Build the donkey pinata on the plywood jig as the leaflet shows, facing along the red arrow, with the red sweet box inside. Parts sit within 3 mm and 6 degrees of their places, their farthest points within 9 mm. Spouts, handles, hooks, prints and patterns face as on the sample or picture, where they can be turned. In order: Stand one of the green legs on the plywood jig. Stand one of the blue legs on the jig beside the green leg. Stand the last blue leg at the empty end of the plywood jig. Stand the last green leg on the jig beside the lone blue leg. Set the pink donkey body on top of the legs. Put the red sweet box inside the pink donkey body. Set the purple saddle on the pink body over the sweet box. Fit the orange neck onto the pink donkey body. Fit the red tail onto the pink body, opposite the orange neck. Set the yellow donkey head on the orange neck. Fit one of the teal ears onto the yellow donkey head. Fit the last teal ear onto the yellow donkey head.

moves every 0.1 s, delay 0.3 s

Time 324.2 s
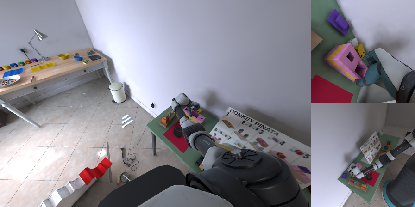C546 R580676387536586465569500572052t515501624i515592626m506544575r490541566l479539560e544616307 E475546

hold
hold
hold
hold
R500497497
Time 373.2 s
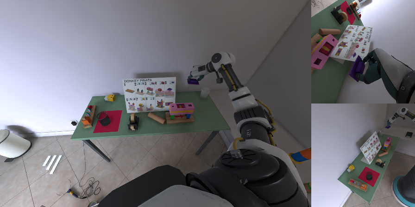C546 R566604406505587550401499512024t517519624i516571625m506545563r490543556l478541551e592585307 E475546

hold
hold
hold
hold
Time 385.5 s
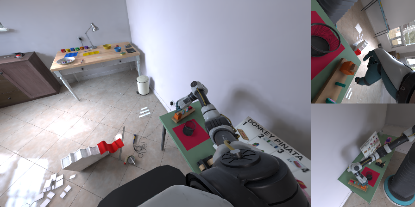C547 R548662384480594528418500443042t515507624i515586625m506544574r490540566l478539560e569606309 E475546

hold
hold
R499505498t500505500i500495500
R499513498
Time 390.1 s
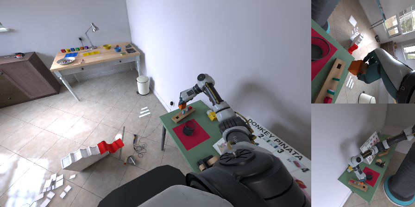C546 R551636385489594532406501465021t515522624i515572625m506544563r490543556l478542551e587597303 E475546

R501483500t501511498i502489498
R500493500t500509498i501490498
hold
hold
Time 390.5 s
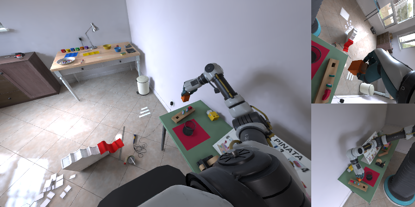C546 R553621386492594533403500477022t515522624i515572625m506545562r490543556l478542551e593590302 E475546

hold
hold
R499499499
hold
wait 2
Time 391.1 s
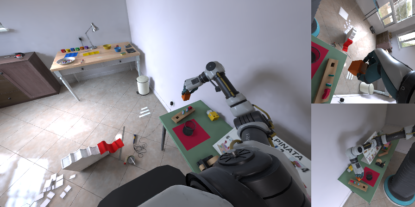C546 R553620386492594533403500478023t515521624i515572625m506545562r490543556l478542550e593589302 E475546

B499500498
B498501492
B496502484
B493502476
B490503467
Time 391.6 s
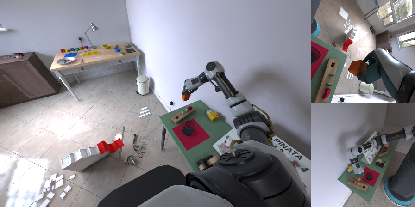C547 R553620386492594533403500478023t515521624i515572625m506545562r490543556l478542550e593590302 E475546

B488504459
B487505451
B485506445
B483507439
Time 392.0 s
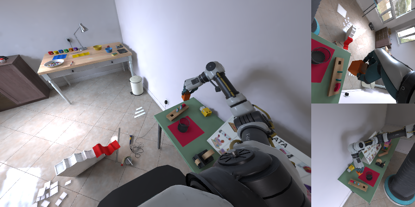C547 R554620386492594533403500478023t515521624i515572625m506545562r490543556l478542550e592589304 E475546

B481507433
B480508429
B479508424
B478509421
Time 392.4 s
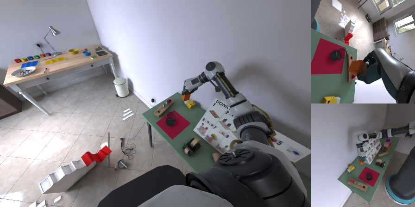C547 R553620386492594533403500478023t515521624i515572625m506545562r490543556l478542550e591589305 E475546

B478509420
B478509418
B477509417
B477509417
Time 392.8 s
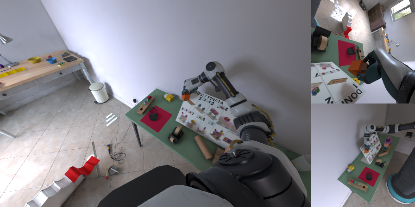C547 R553620386492594533403500478023t515521624i515572625m506545562r490543556l478542550e590589306 E475546

B478509419
Rt499510498i502490498 B478509421
B479509424
B480508429
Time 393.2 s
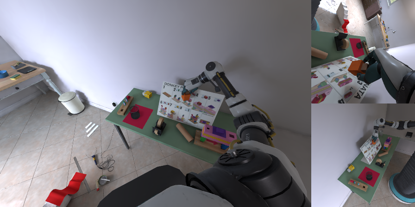C546 R553620386492594533403500478023t515521624i515572625m506545562r490543556l478542550e590590307 E475546

R499498500500500499500 B482507434
R499499501 B483506438
B485506445
B487505453
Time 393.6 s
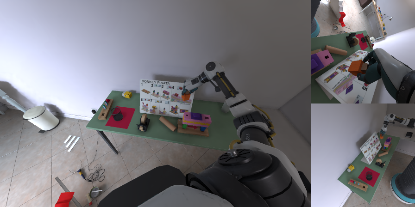C546 R553620387492594533403500478023t514521624i516572625m506545562r490543556l478542550e592590303 E475546

B489504460
Rt502510498 B491503468
B493503476
B495502484
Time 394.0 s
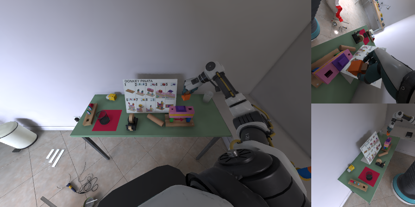C546 R553620387493594533403500478023t514521624i516572625m506545562r490543556l478542550e591590305 E475546

hold
hold
hold
hold
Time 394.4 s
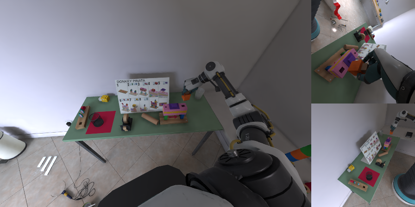C546 R554620387493594533403500478023t515521624i516572625m506545562r490543556l478542550e592590304 E475546

hold
hold
R500506499500503500500
R500516501500506500500
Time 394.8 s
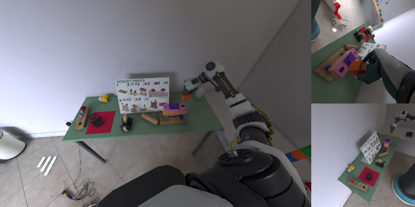C547 R554620386493594533403500478023t515521624i516572625m506545562r490543556l478542550e592590302 E475546

R501524502500508501500
R501527502500510501500
R500524501500508501500
R499517500500504500500
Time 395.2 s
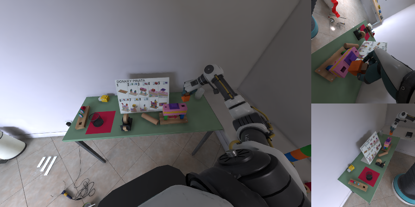C546 R554625387494594533401500483023t515521624i516572625m506545562r490543556l478542550e593591302 E475546

R499508500
R499502499
hold
hold
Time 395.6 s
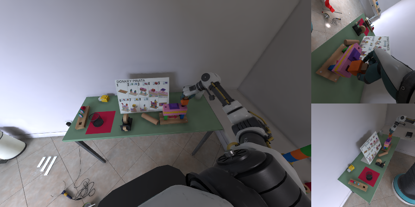C546 R554635388496594533400499492023t515521624i516572625m506545562r490543556l478542550e592595299 E475546

R500499499
R500502499
R499504499t502510499
R499504499
R499503499
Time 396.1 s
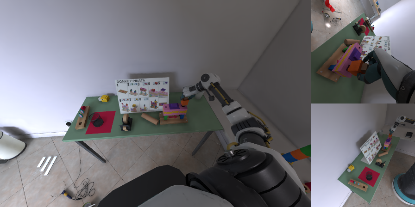C546 R554636388497594533400499492023t515521624i516572625m506545562r490543556l478542550e592596299 E475546

R499503499
R499504499
R499504499
R499498499t501512498i501490498
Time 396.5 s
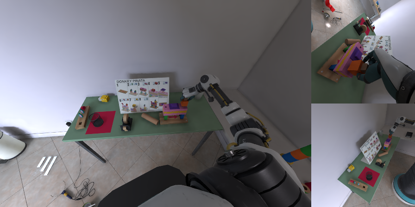C546 R554638388497594533400499492023t516521624i516572625m506545562r490543556l478542550e591597299 E475546

Rt502515497i501487497
hold
Rt501516497i501485497
hold
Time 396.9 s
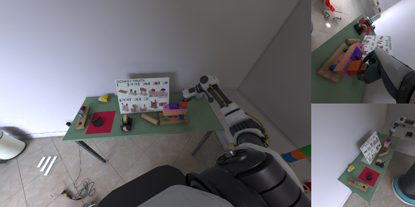C546 R554638388497594533400499492023t515521624i516572625m506545562r490543556l478542550e591597299 E475546

hold
Rt501515497i502486497
R499500498501501499500t501512498i502488498
R499502498t501513498
R499504497
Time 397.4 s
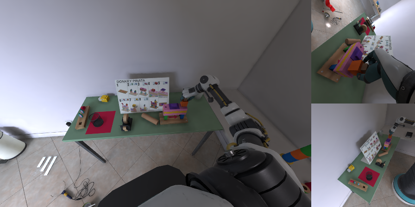C546 R554638388497594533400499492022t515521624i515572625m506545562r490543556l478542550e591597299 E475546

R499506498500501499500t502516497i502484497
R499507498t502518495i502481495
R499508499t504521495i503479494
R500509499t504524494i503476493
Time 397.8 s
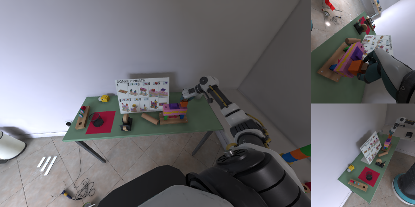C546 R554639388498594535400500493022t514521624i515572625m506545562r490543556l478542550e591597298 E475546

R500510499t505527493i504475492
R500510499t505528492i504474492
R499510499
R499510499
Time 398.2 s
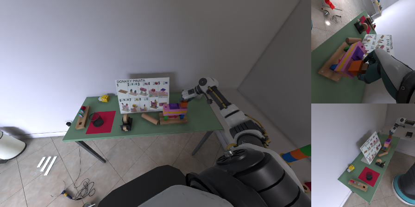C546 R554641388499594535400501494021t514522624i514571625m506545562r490543556l478542550e591598298 E475546

R500510499
R500511499
R499511499
R499512499
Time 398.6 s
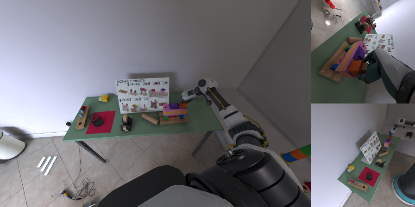C546 R554643388499594535400501494021t514522624i515571625m506545562r490543556l478542550e590599298 E475546

R499514499t504528492
R500516499
R499499500499500500500
hold
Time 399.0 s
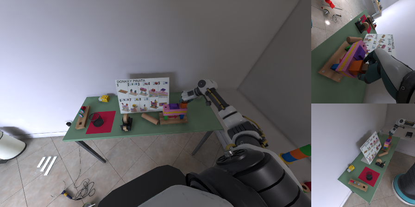C546 R554644389498593536400501494020t513522624i514570624m506545562r490543556l478542550e590600298 E475546

hold
hold
hold
hold
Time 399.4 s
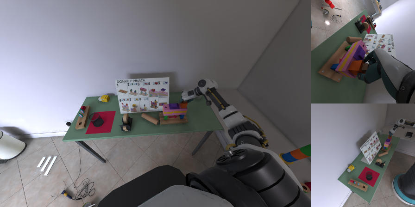C546 R554643388498594535400500494020t514523624i515570625m506546562r490543556l478542550e590600297 E475546

R499501498499500499500t502522494i503479494
R499500498t501509498i501492498
Rt500499500i500501500
R499498499t500497500i500503500
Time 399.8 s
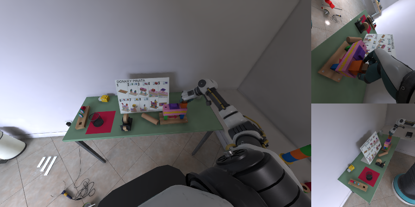C546 R554643388499594535400501494020t513523624i515570625m506546562r490543556l478542550e590600298 E475546

R499488499t500496500i500505500
R499477499t501488500i500512500m500499505r500499502l500499501
R499465499i500510500m500498507r500498506l501498505
R499459499t501494500i500506500m500499508r500499504l501499504
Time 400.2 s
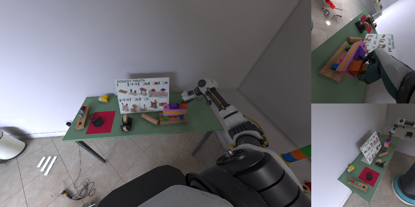C546 R554643388499594534400501494025t513520624i515573625m506546562r490543556l478542550e590600297 E475546

R499463499t501499500m500499507r500497504l501499506
R499474499m500500505r500498504
R500486499l500499504
Rl500500502
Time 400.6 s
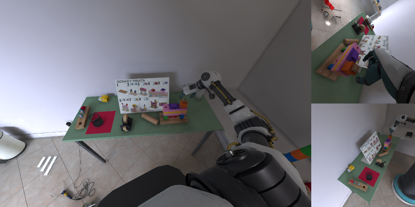C546 R554627388499594535400501494038t514510624i515583625m506544571r490541561l479540555e595592299 E475546

Rm500500501r500500502
Rr500501501
Rr500501501
Rr500501501 B502501505
B507503515
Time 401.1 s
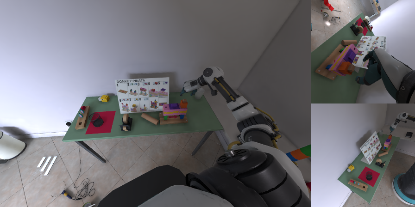C546 R554624388499594534400501494038t515510624i515583625m506544574r490539565l478539559e595590299 E475546

B512506526
B516509536
B520511546
B524513554
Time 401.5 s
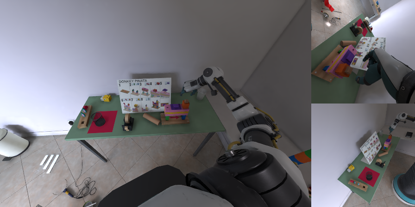C546 R554624388499594535400501494038t515510624i515583625m506544574r490540566l478539559e595590299 E475546

B527515561
B529517568
B531518573
B532519576
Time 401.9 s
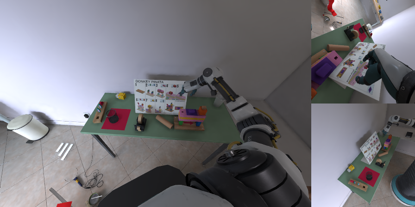C546 R554624388499594535400501494038t515510624i515583625m506544574r490540566l478539559e597590296 E475546

B533519578
R499498498 B534520580
B533519578
B532519576
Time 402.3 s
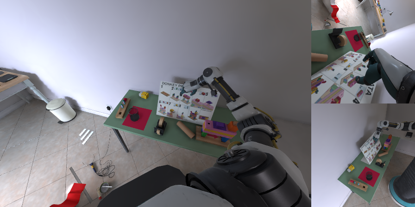C546 R554624388499594534400501494038t515510624i515583625m506544574r490540566l478539559e595590299 E475546

B531518573
B529516567
B526514560
B522512551
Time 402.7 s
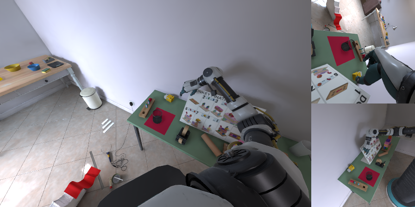C547 R554624387499594534400501494038t515510624i515583625m506544574r490540566l478539559e596590298 E475546

B518510543
B514508534
B510505522
B505503511
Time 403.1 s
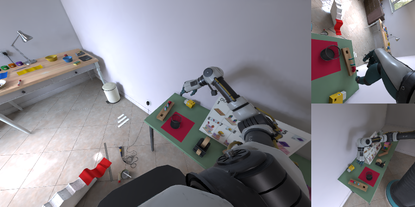C547 R554624387499594534400501494038t515510624i515583625m506544574r490540566l478539559e598590296 E475546

hold
hold
hold
hold
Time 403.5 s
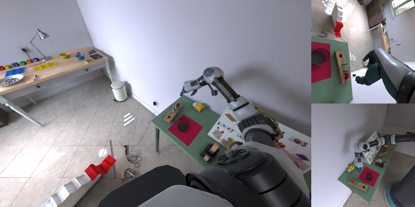C547 R555624387499594534400501494038t515510624i515583625m506544574r490540566l478539559e597589298 E475546

hold
R498510508501504500500
R498522516502508500500
R497533523503513500500
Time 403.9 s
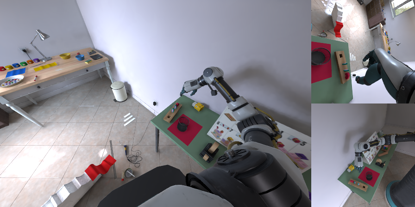C546 R554624388499594534400501494038t515510624i515583625m506544574r490540566l478539559e595590299 E475546

R496537526505517500500
R496539527505519499500
R497537527506519499500
R496536526506519498500
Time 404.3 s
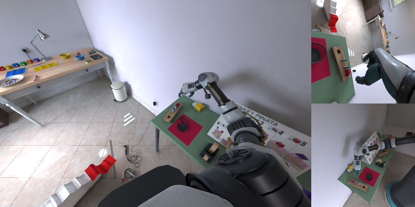C546 R554637397505593538401501512038t515510624i515583625m506544574r490540566l478539559e586601300 E475546

R497537526505519498500
R497538528505519498500
R497537528505518498500
R497531522504514498500
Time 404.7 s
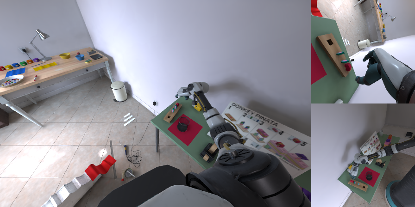C546 R553652407516590541406501535038t515510624i515583625m506544574r490540566l478539559e575609302 E475546

R498523516503509498500
R499511508503505498500
hold
hold
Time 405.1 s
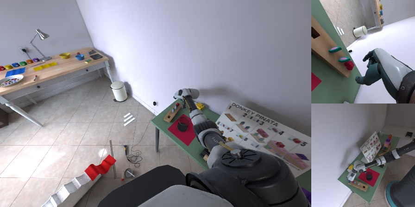C547 R553667418527588540417500555038t515510624i515583625m506544574r490540566l478539559e558612308 E475546

hold
hold
hold
R500510499500499500500t500505500i500494500
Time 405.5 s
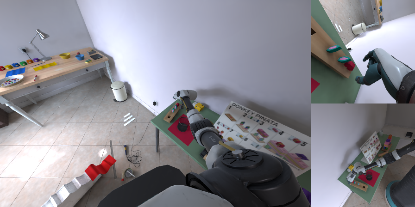C546 R553669420529587541418500558038t515510624i515583625m506544574r490540566l478539559e554612310 E475546

R500523498
R500526498500499500500
R499521498t500504500i500495500
R499511498
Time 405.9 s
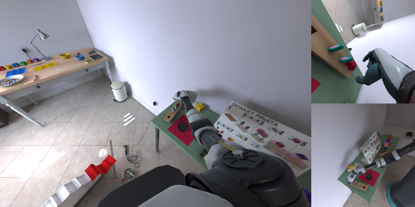C546 R553674420529587541418500557033t515513624i515579625m506544574r490540566l478539559e552610312 E475546

Rt500503500i500496500
Rt500504500i500496500
Rt500504500
Rt500504500i500496500
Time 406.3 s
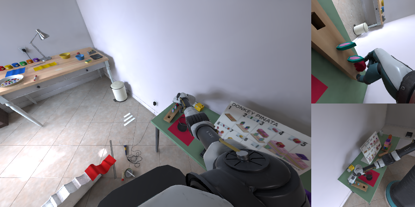C547 R553681420528587541418500557027t515517624i515575625m506544574r490540566l478539559e548606315 E475546

Rt500504500
Rt500504500i500497500
Rt500504500i500497500
Rt500504500i500497500
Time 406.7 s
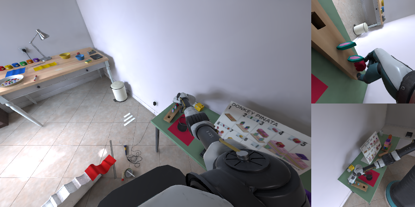C546 R553681420528587541418500557021t515521624i515571625m506543574r490540566l478539559e548606316 E475546

Rt500504500i500497500
Rt500504500i500497500
Rt500504500i500497500
Rt500504500i500499500
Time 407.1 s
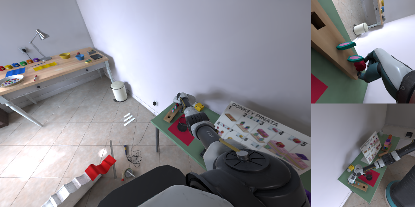C547 R553681420528587541418500557015t515526624i515568625m506543574r490540566l478539559e548606315 E475546

Rt500504500i500502500
Rt500504500
Rt500504500
Rt500504500
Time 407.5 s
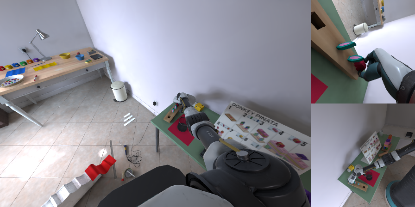C547 R553681420528587541418500557009t515530624i515565625m506543574r490540566l478539559e548606315 E475546

Rt500501500
R499496497t500505498i500495499m500500499r500500499
R499496496t501510496i501489497m500500497r500500497l501500498
Rt501515494i502485495
Ri502487496m500500497r500500497l501500497
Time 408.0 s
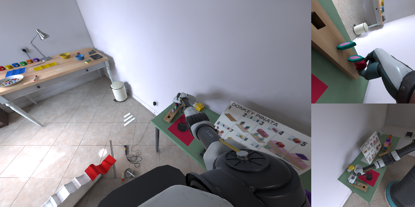C546 R553681420529587541418500557006t515534625i515567625m506544574r490540566l478539559e548606316 E475546

Rm500500497r500500497
Rm500500497l500500498
R499495498m500500497r500500497l500500498
R499488498m500500497l500500498
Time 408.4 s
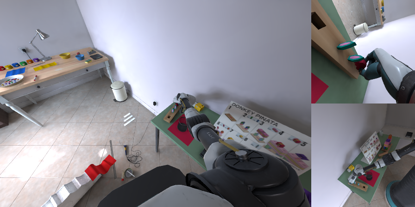C547 R553681419528587541418500557000t515538623i516563624m506544571r490540563l479539557e549608314 E475546

R500480497500501500500m500500497r500501497l500501498
R504473492500503500500
R509468486500506500500m500500497r500501498l500501498
R514467479500511500500
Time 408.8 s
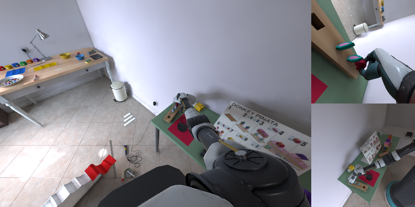C547 R553679419528587541418500557000t515538623i516563624m507544567r490540560l479540554e550609313 E475546

R517469474500516501500m500501498r499501498l500501498
R518472473500518501500
R518474475499519501500
R516476477499518501500
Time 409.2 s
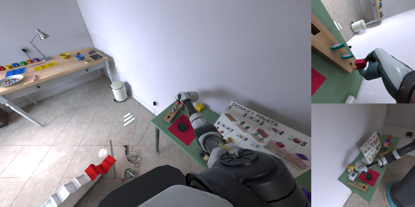C546 R558666413533587537425500566000t515538623i516563624m507544564r490541557l478541552e563617299 E475546

R516477477500518500500
R516478477500518500500
R516478478499518501500
R517477478499519501500
